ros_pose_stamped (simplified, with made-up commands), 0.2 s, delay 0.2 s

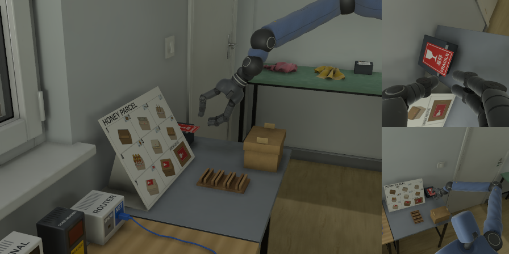R 935 -191 141, 60 11 -79, -74 -30 -60, 24, tips 0 -24 176, 15 22 178, -15 23 178. Base. Camera 349 1289 661, 38 -86 -33, -91 -41 2
pose: {position: {x: 0.9351, y: -0.1914, z: 0.1412}, orientation: {x: -0.774, y: 0.545, z: -0.226, w: 0.230}}
gripper: {position: 0.0242}
thumb: {thumb_x: 0.0000, thumb_y: -0.0242, thumb_z: 0.1764}
index: {index_x: 0.0152, index_y: 0.0222, index_z: 0.1784}
middle: {middle_x: -0.0152, middle_y: 0.0227, middle_z: 0.1780}
base: {forward: 0.0000, left: 0.0000, turn_left: 0.000}

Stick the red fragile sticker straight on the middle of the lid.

pose: {position: {x: 0.9742, y: -0.2030, z: 0.1287}, orientation: {x: -0.692, y: 0.617, z: -0.256, w: 0.274}}
thumb: {thumb_x: 0.0000, thumb_y: -0.0245, thumb_z: 0.1764}
index: {index_x: 0.0152, index_y: 0.0223, index_z: 0.1784}
middle: {middle_x: -0.0152, middle_y: 0.0221, middle_z: 0.1779}
